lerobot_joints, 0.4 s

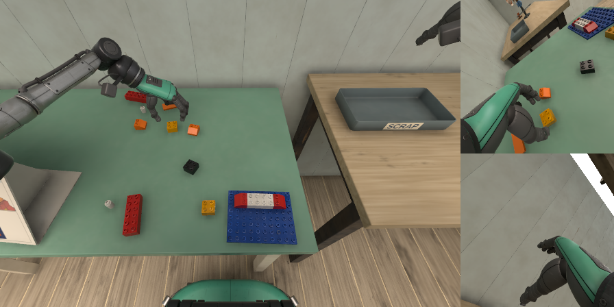R joints 24 57 5 112 21 -35 38, 636 -405 340, 81 -7 -58, 58 -5 82, 96, tips 15 -12 123, 21 106 124, 4 106 125, -13 107 122, -28 104 102. L joints 77 35 -66 57 103 -73 -71, 620 187 55, 0 0 -100, -13 99 0, 58, tips 15 -10 124, 24 -83 125, 6 -83 125, -10 -40 66, -22 -39 60. Torso joints 194. Base. Head 0 43. Camera 161 0 491, 59 0 -81, 0 -100 0
{"right_j1.pos": 24.2, "right_j2.pos": 57.4, "right_j3.pos": 4.6, "right_j4.pos": 112.2, "right_j5.pos": 20.8, "right_j6.pos": -34.6, "right_j7.pos": 37.7, "right_grip.pos": 100, "right_thumb_x.pos": 14.9, "right_thumb_y.pos": -12.0, "right_thumb_z.pos": 123.1, "right_index_x.pos": 21.1, "right_index_y.pos": 105.7, "right_index_z.pos": 124.2, "right_middle_x.pos": 3.9, "right_middle_y.pos": 106.3, "right_middle_z.pos": 125.3, "right_ring_x.pos": -12.6, "right_ring_y.pos": 106.7, "right_ring_z.pos": 121.6, "right_little_x.pos": -28.1, "right_little_y.pos": 104.4, "right_little_z.pos": 102.2, "left_j1.pos": 76.9, "left_j2.pos": 35.1, "left_j3.pos": -65.8, "left_j4.pos": 56.7, "left_j5.pos": 103.2, "left_j6.pos": -72.8, "left_j7.pos": -70.8, "left_grip.pos": 60, "left_thumb_x.pos": 15.0, "left_thumb_y.pos": -10.0, "left_thumb_z.pos": 124.2, "left_index_x.pos": 23.7, "left_index_y.pos": -82.9, "left_index_z.pos": 125.0, "left_middle_x.pos": 6.2, "left_middle_y.pos": -83.2, "left_middle_z.pos": 125.5, "left_ring_x.pos": -10.1, "left_ring_y.pos": -40.1, "left_ring_z.pos": 65.9, "left_little_x.pos": -21.5, "left_little_y.pos": -38.6, "left_little_z.pos": 59.6, "t1.pos": 194.1, "forward.pos": 0.0, "left.pos": 0.0, "turn_left.pos": 0.0, "pan.pos": 0.1, "tilt.pos": 43.1}

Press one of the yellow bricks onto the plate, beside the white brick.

{"right_j1.pos": 24.1, "right_j2.pos": 57.4, "right_j3.pos": 4.5, "right_j4.pos": 112.1, "right_j5.pos": 20.7, "right_j6.pos": -34.5, "right_j7.pos": 37.7, "right_grip.pos": 100, "right_thumb_x.pos": 14.9, "right_thumb_y.pos": -12.0, "right_thumb_z.pos": 123.1, "right_index_x.pos": 21.1, "right_index_y.pos": 105.6, "right_index_z.pos": 124.3, "right_middle_x.pos": 3.9, "right_middle_y.pos": 106.3, "right_middle_z.pos": 125.3, "right_ring_x.pos": -12.6, "right_ring_y.pos": 106.7, "right_ring_z.pos": 121.6, "right_little_x.pos": -28.1, "right_little_y.pos": 104.3, "right_little_z.pos": 102.2, "left_j1.pos": 75.7, "left_j2.pos": 35.0, "left_j3.pos": -67.7, "left_j4.pos": 55.8, "left_j5.pos": 104.3, "left_j6.pos": -70.0, "left_j7.pos": -71.8, "left_grip.pos": 43, "left_thumb_x.pos": 15.1, "left_thumb_y.pos": -18.5, "left_thumb_z.pos": 124.3, "left_index_x.pos": 23.6, "left_index_y.pos": -73.8, "left_index_z.pos": 125.1, "left_middle_x.pos": 6.1, "left_middle_y.pos": -74.1, "left_middle_z.pos": 125.5, "left_ring_x.pos": -10.2, "left_ring_y.pos": -40.0, "left_ring_z.pos": 65.8, "left_little_x.pos": -21.3, "left_little_y.pos": -38.6, "left_little_z.pos": 59.7, "t1.pos": 194.5, "forward.pos": 0.1, "left.pos": -0.1, "turn_left.pos": 0.0, "pan.pos": 0.0, "tilt.pos": 42.9}
